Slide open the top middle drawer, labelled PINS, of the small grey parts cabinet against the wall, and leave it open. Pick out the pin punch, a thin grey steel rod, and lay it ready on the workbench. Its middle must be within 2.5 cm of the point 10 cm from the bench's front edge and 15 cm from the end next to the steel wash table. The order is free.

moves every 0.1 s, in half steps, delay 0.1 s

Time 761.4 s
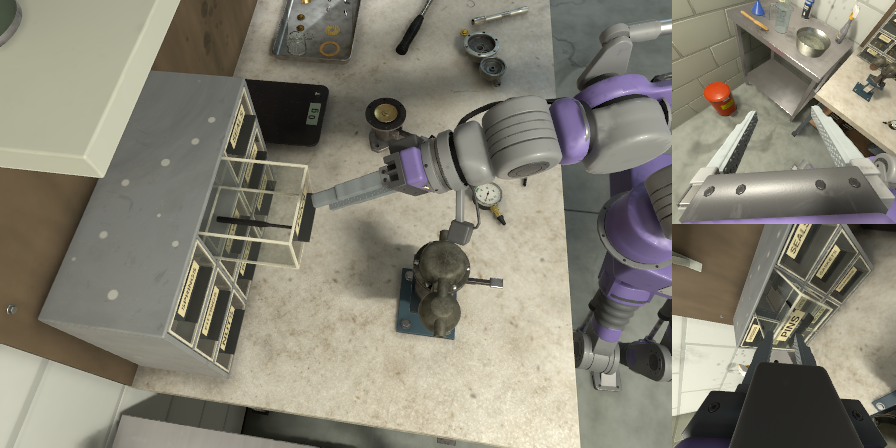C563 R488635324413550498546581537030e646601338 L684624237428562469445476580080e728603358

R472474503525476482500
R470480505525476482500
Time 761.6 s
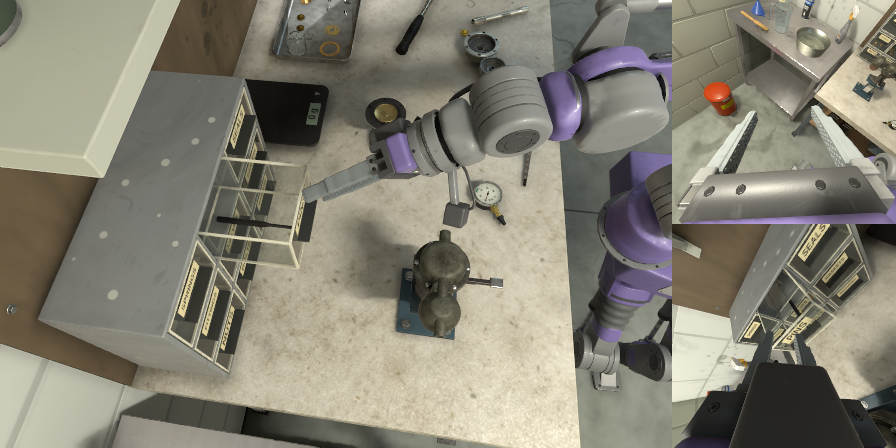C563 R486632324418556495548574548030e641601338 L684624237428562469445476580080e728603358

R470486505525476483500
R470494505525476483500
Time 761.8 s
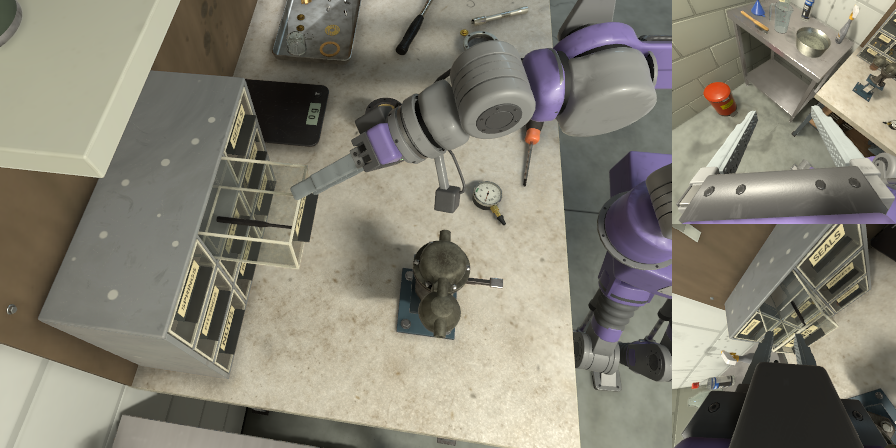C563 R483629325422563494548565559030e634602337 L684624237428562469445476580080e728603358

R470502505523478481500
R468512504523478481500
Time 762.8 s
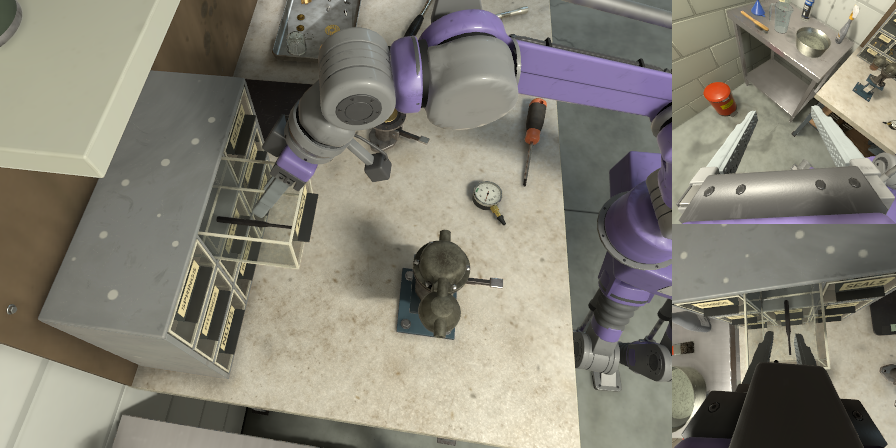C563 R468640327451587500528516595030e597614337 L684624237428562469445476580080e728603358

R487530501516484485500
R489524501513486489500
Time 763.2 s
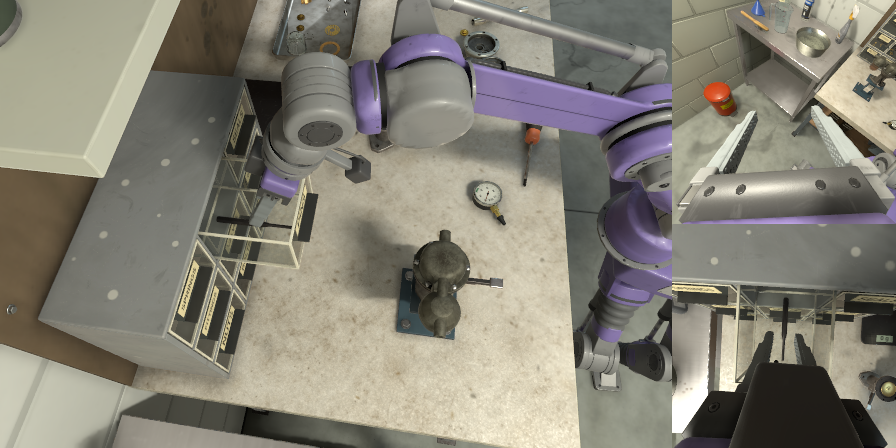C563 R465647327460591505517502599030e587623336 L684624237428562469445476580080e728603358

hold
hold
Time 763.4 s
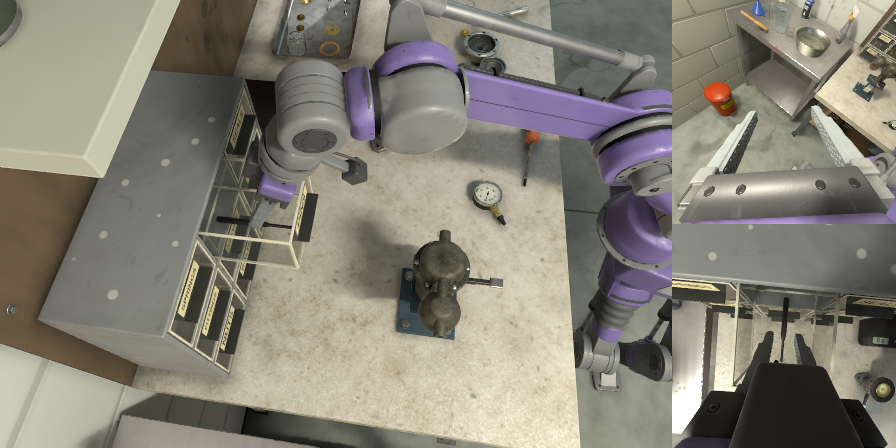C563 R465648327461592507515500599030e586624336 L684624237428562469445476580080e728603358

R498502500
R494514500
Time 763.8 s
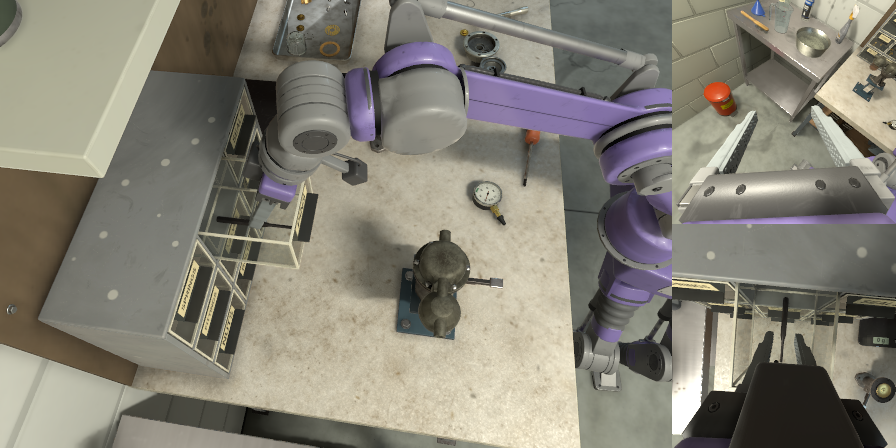C563 R465649328460592507516500599030e586623336 L684624237428562469445476580080e728603358

R483540502
R485532502
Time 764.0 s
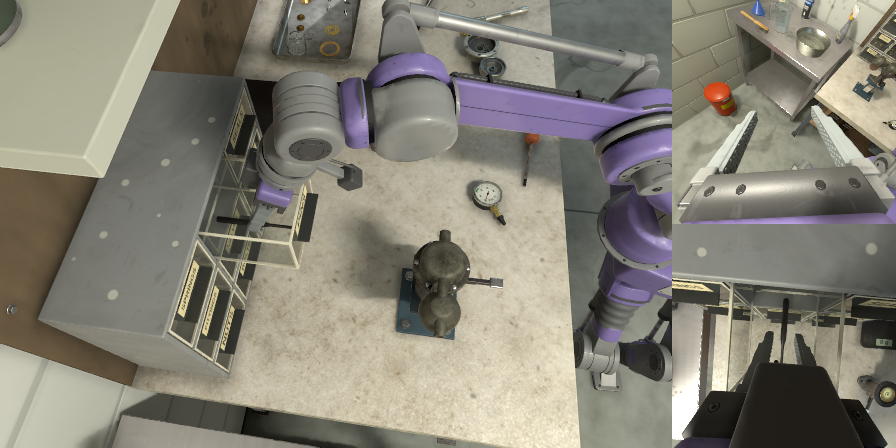C563 R463653328460592507516500599030e586623336 L684624237428562469445476580080e728603358

R489524501
R496512501
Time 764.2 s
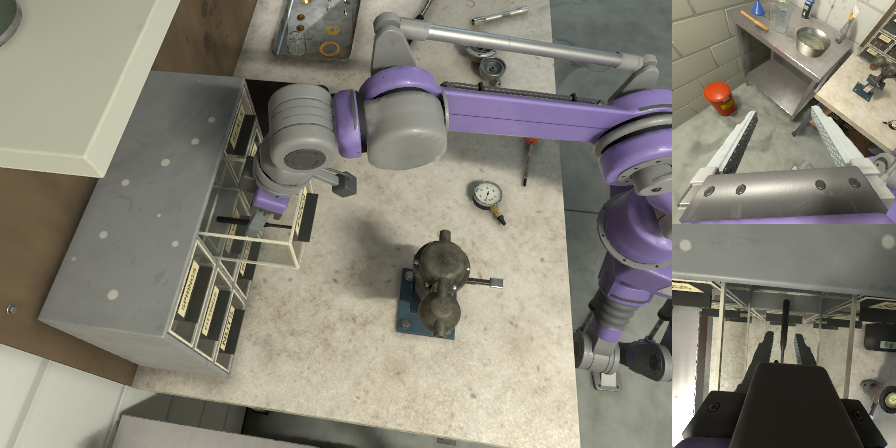C563 R462656328460592506516500599030e586624336 L684624237428562469445476580080e728603358

hold
R500500500
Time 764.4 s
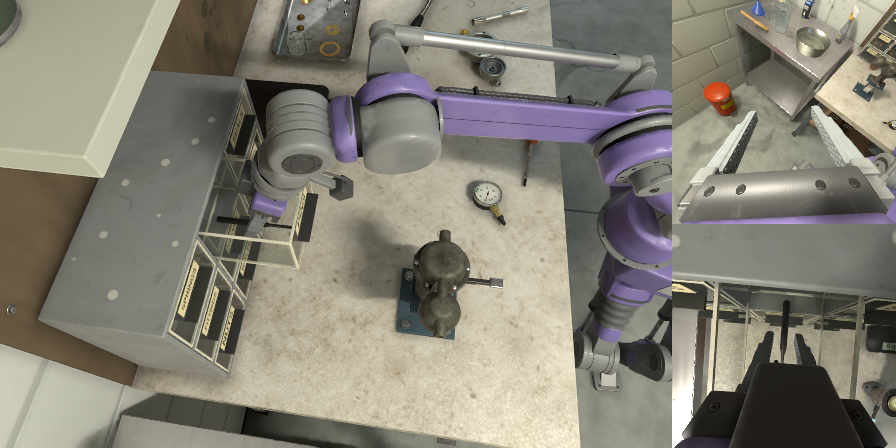C563 R461658328460592506516500599030e586624336 L684624237428562469445476580080e728603358

hold
R500500500500500500470
hold
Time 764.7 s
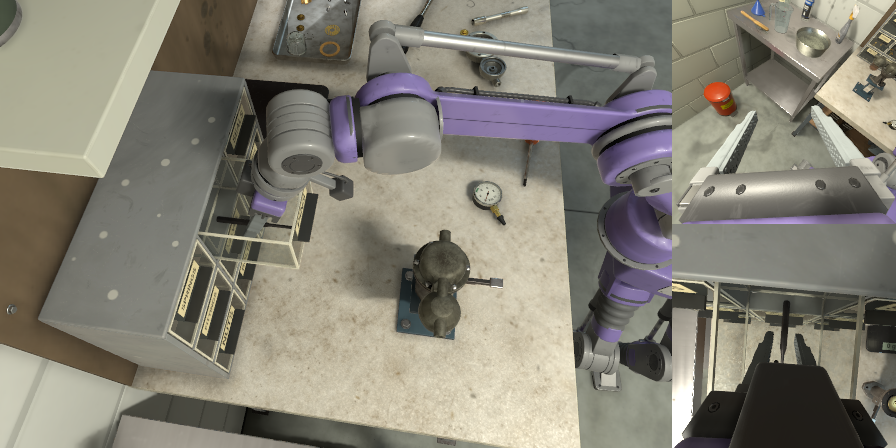C563 R461658328460592506516500599030e585624336 L684624237428562469445476580080e728603358

hold
hold
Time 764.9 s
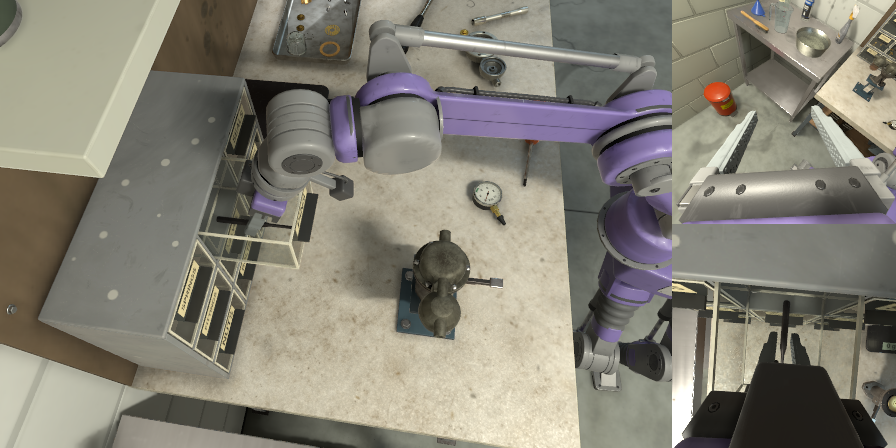C563 R461658328460592506516500599012e586624336 L684624237428562469445476580080e728603358

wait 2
R500500500500498500500
R500494502504488499500
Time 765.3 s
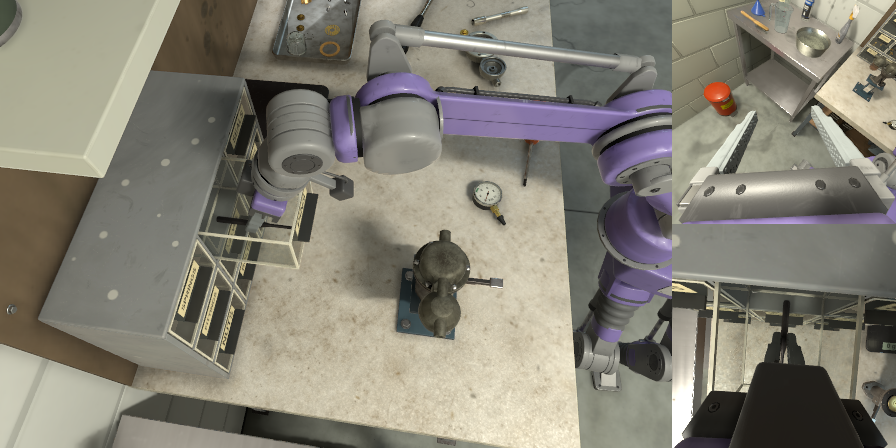C563 R461658328460592506516500599009e586624336 L684624237428562469445476580080e728603358

R497488503509476498500
R497482505511468499500
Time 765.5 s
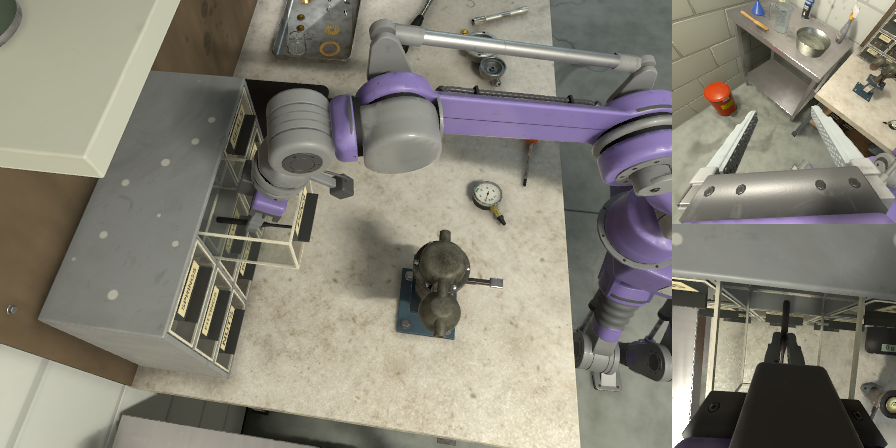C563 R461658328460592506512499599009e585624336 L684624237428562469445476580080e728603358

R499478506512466501500
R499472504512464501500
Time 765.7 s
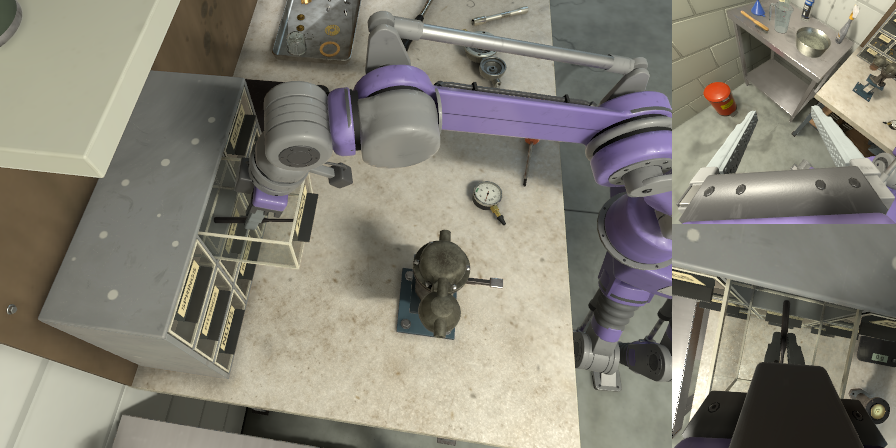C563 R461656329461592505500495600009e584625337 L684624237428562469445476580080e728603358

R501468502514464501500
R501466502514464503500
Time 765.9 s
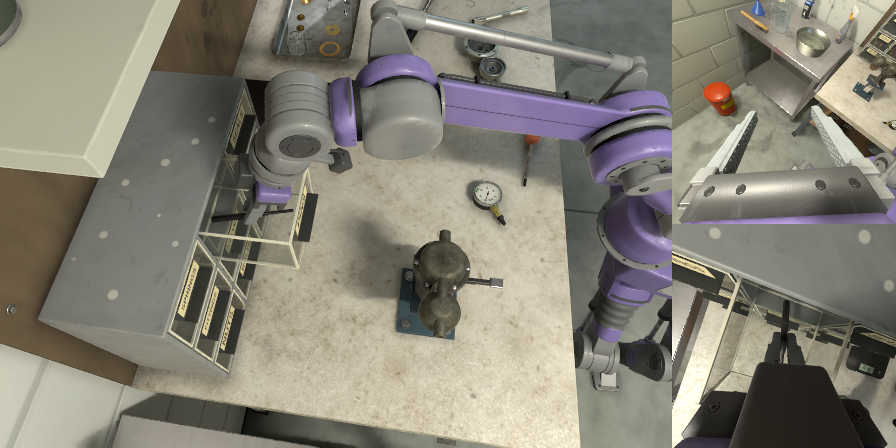C563 R460653329459591504487490599009e583626337 L684624237428562469445476580080e728603358

R504462501513464505500
R511458497513464505500
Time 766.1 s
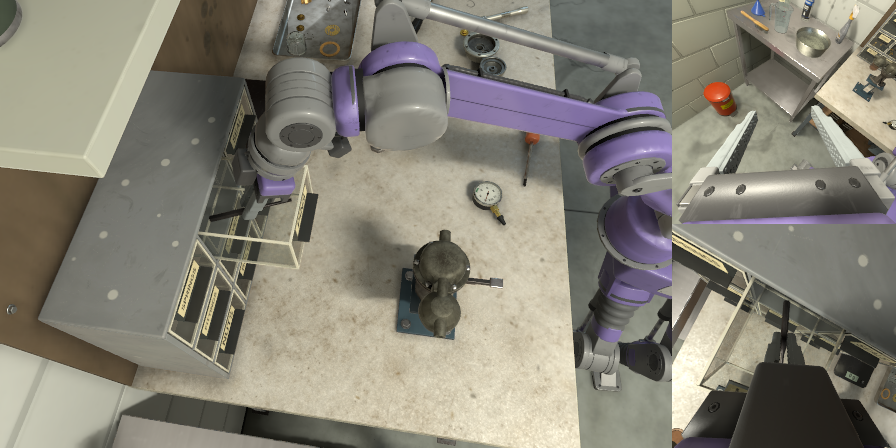C563 R461649330458591503474485595009e583626338 L684624237428562469445476580080e728603358

R518456492513466505500
R522456487513468505500
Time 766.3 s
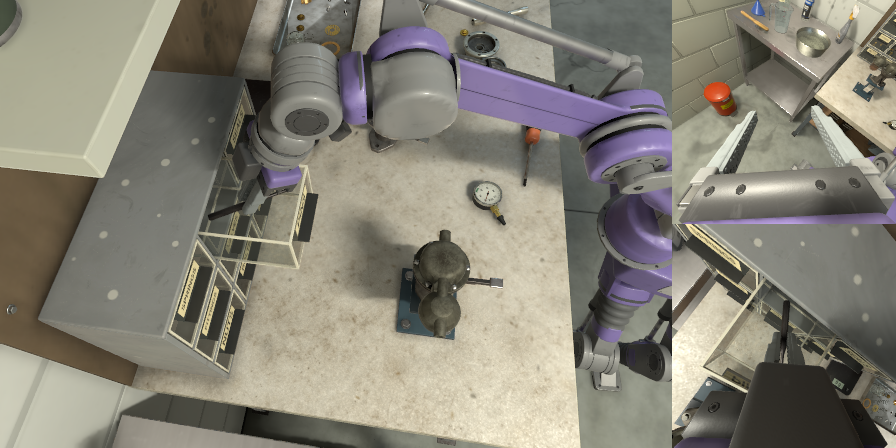C563 R462645329456590502462479590009e583625338 L684624237428562469445476580080e728603358

R523456483511470505500
R529456476507476504500
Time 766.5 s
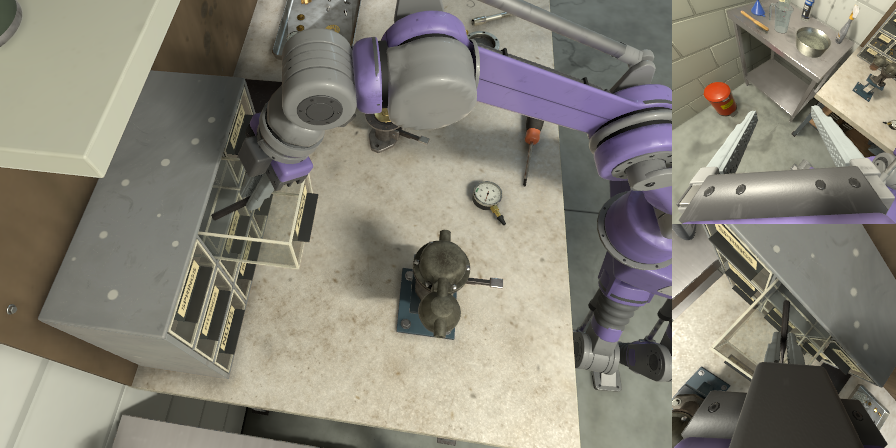C563 R464640328454589501452474584009e586623338 L684624237428562469445476580080e728603358

R534460469504484501500
R547470458500494498500
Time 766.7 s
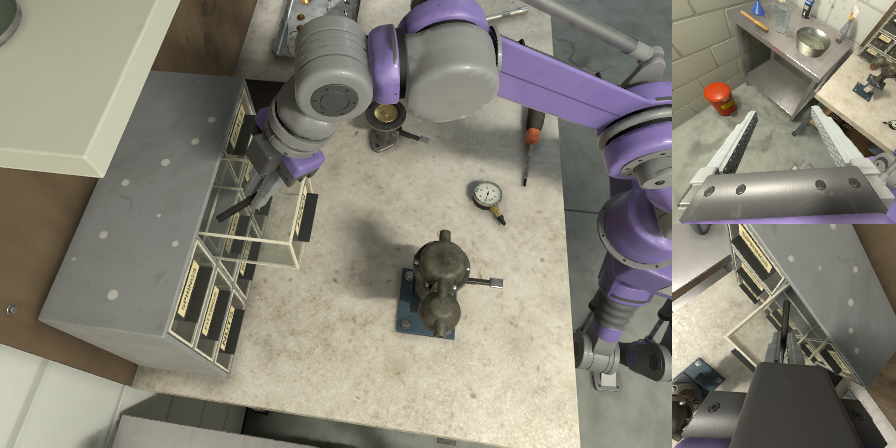C563 R467635326453588499444471578009e588621337 L684624237428562469445476580080e728603358

R560482449497500495500
R574490442494504492500
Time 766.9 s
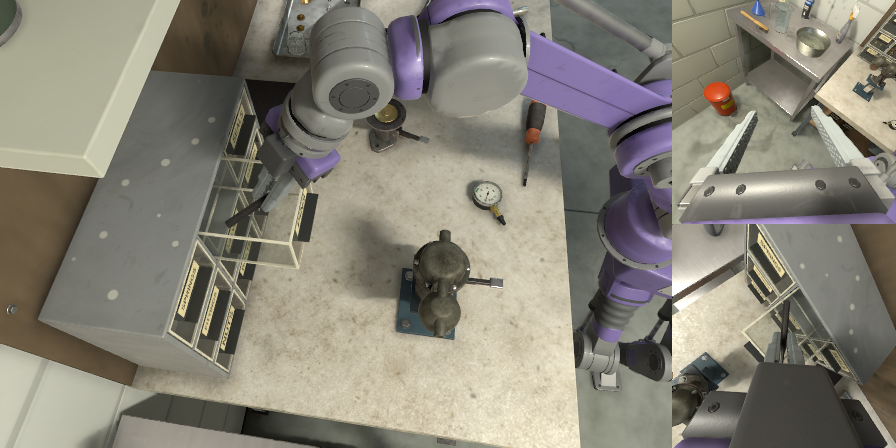C563 R472632321454589498442471576009e591619336 L684624237428562469445476580080e728603358

R583496438492506490500
R588502437491508487500
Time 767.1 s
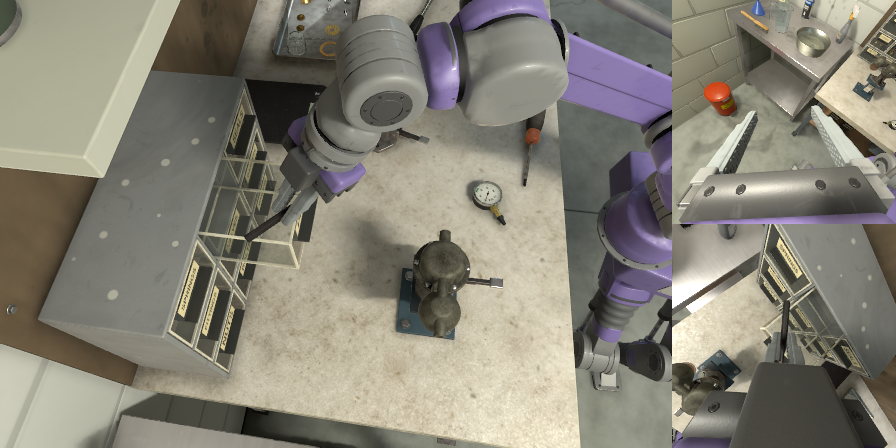C563 R479631315456590497442474577009e599614334 L684624237428562469445476580080e728603358

R590508436490510489500
R593510434490510489500
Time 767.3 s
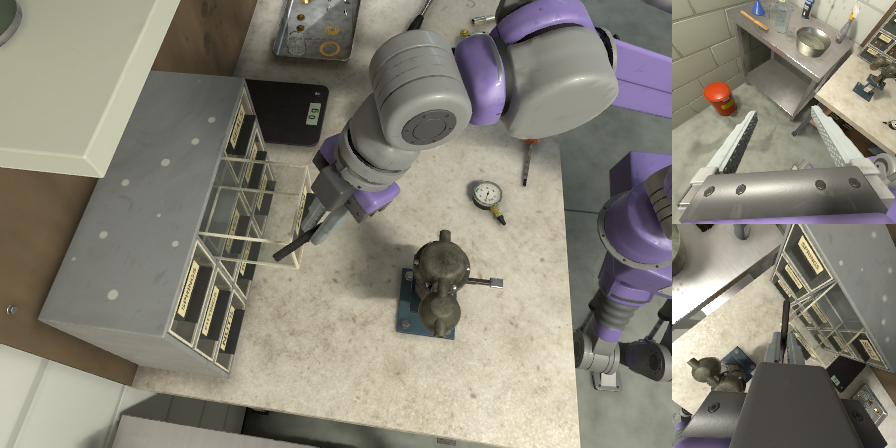C563 R489631309459591495443479580009e607610333 L684624237428562469445476580080e728603358

R595510435492510492500
R594514437492512492500
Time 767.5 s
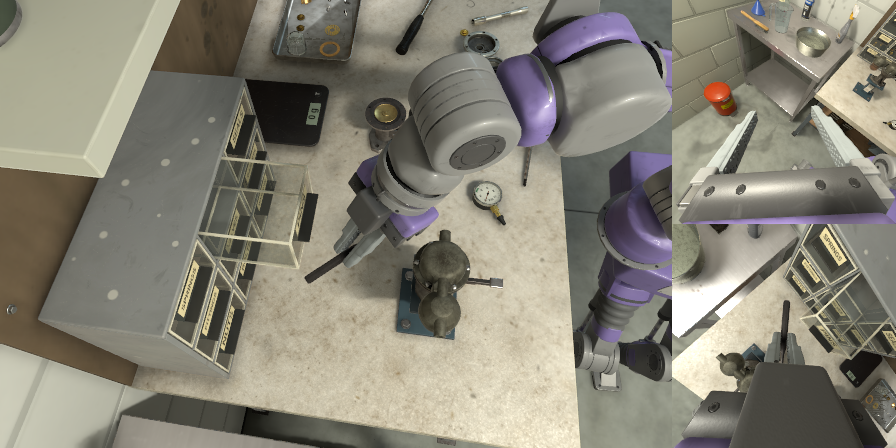C563 R499632302462592494446483583009e615607332 L684624237428562469445476580080e728603358

R594516439489512493500
R593520443489510493500
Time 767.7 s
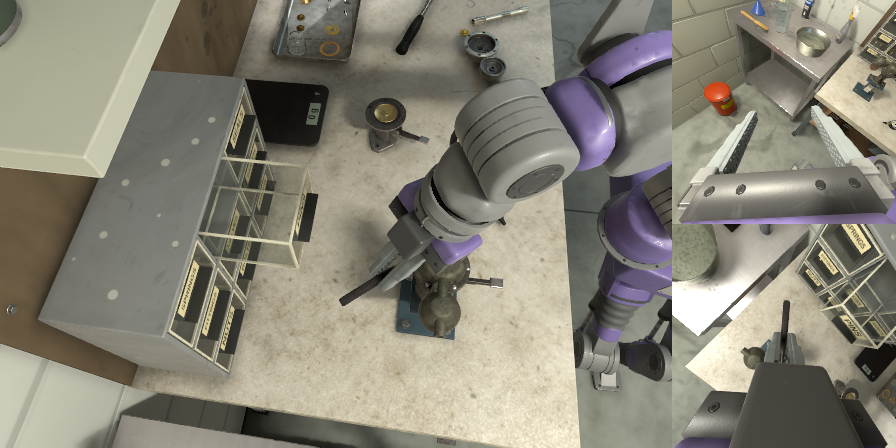C563 R509634295464593493449487585009e624604332 L684624237428562469445476580080e728603358

R594524445491510494500
R594532447493510494500
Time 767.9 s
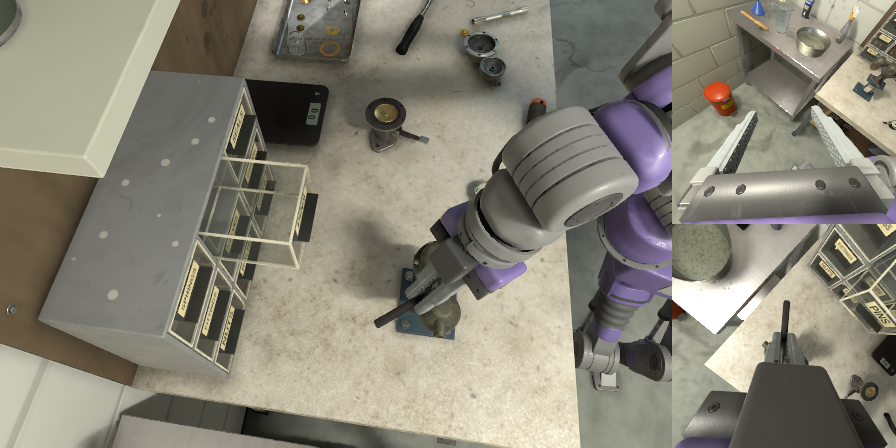C563 R519636288466593490453492588009e632602334 L684624237428562469445476580080e728603358

R592540453493510496500
R590550461493510496500
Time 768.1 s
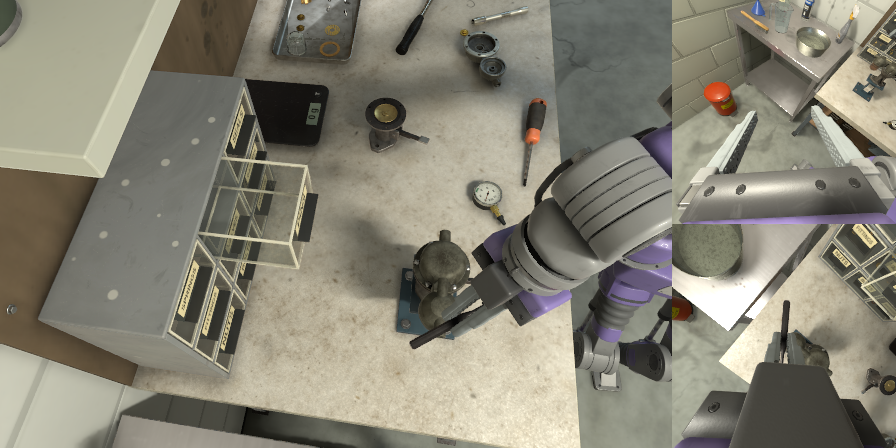C563 R529639283467594489456495590009e639601336 L684624237428562469445476580080e728603358

R586560470493510496500
R577574482495508497500
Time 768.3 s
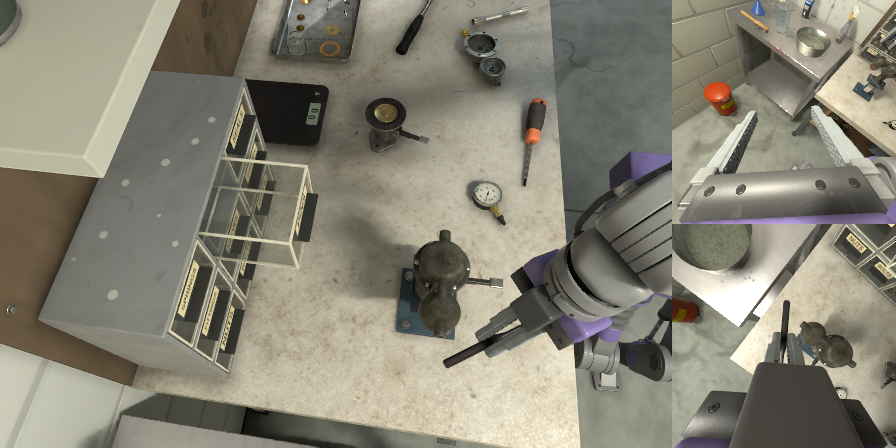C563 R539644278467594488460497591009e646601340 L684624237428562469445476580080e728603358

R568586492496508499500
R556594506498510500500
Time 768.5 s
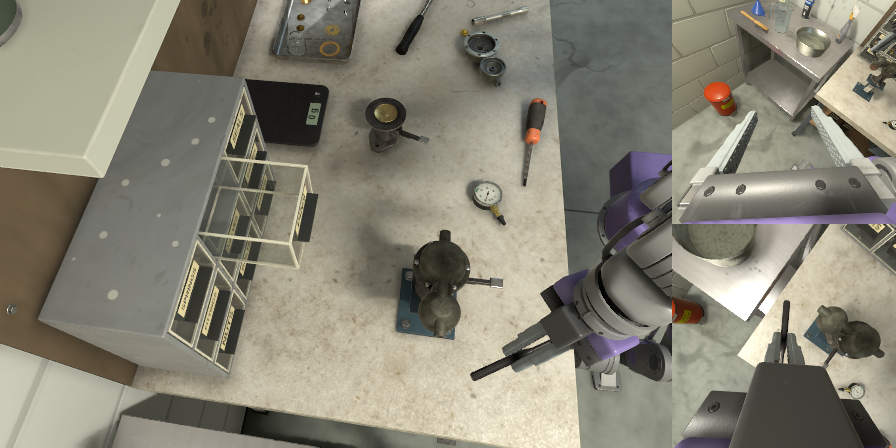C563 R547652276468594487463500593009e651601345 L684624237428562469445476580080e728603358

R546598515498510500500
R535600523498510500500
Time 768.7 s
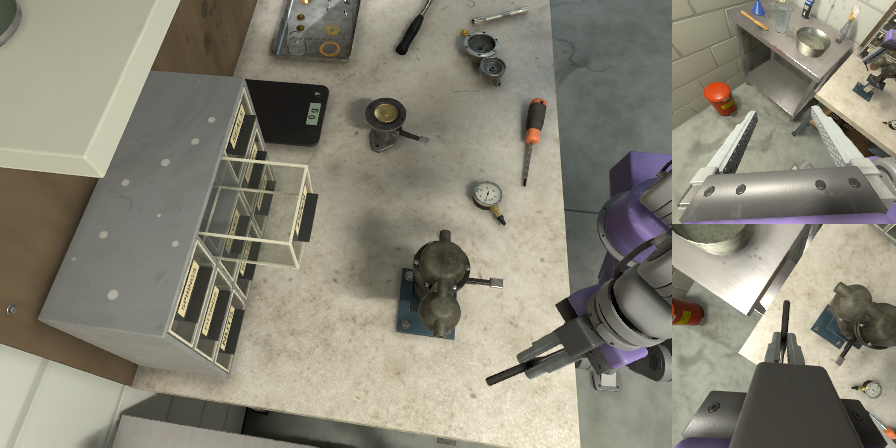C563 R554662276467594488466500594009e656601349 L684624237428562469445476580080e728603358

R530602530500510500500
R524602535500510502500
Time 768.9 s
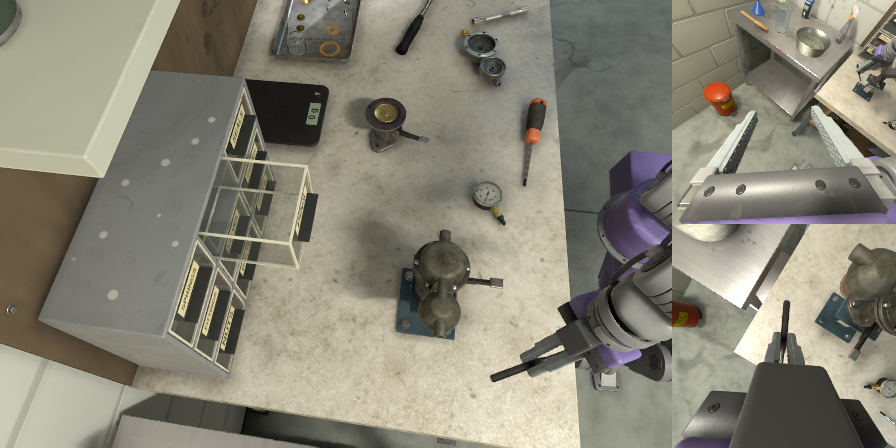C563 R558673279466593488470501595009e658602352 L684624237428562469445476580080e728603358

R519598538500510502500
R517592539501508502500
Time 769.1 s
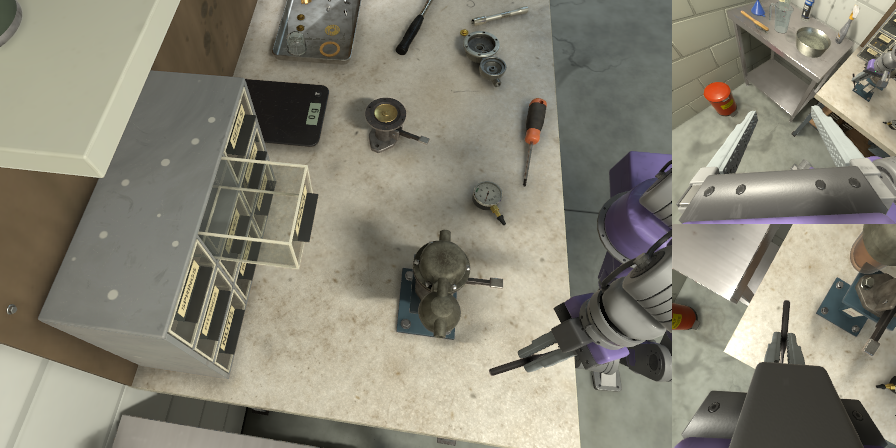C563 R560685282465593489473501596009e660602354 L684624237428562469445476580080e728603358

R513584538501508504500
R509566531501508504500
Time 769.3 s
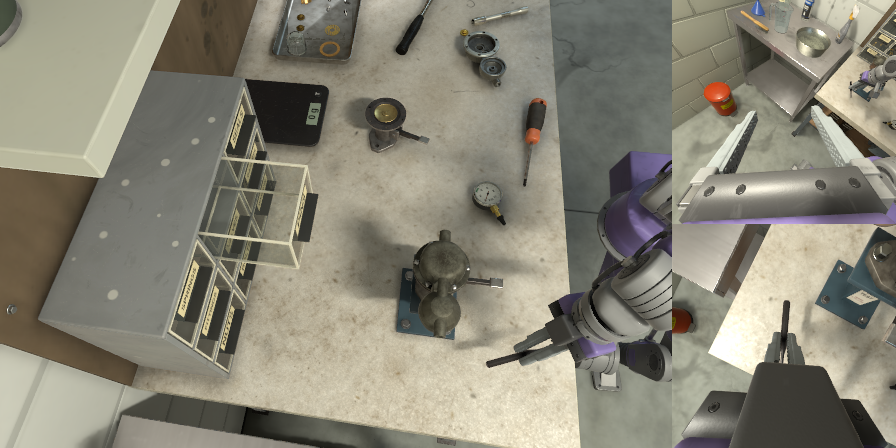C563 R562695287464593490476501597009e660602354 L684624237428562469445476580080e728603358

R504548524501506504500
R503526513
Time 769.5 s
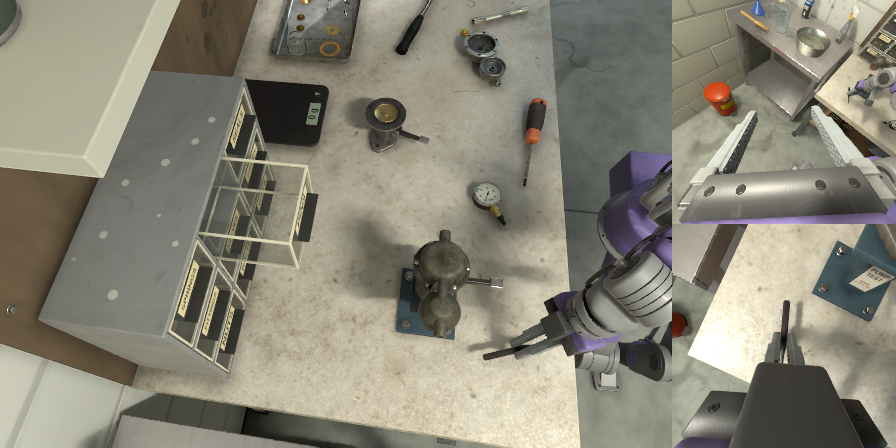C563 R563702290462592491479500598009e660602354 L684624237428562469445476580080e728603358

hold
hold
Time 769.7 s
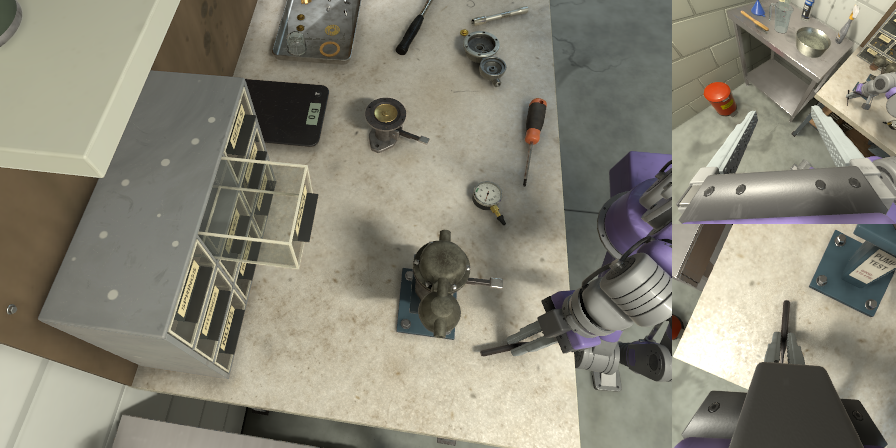C563 R564706292461592492480500598009e659602353 L684624237428562469445476580080e728603358

hold
R500510500
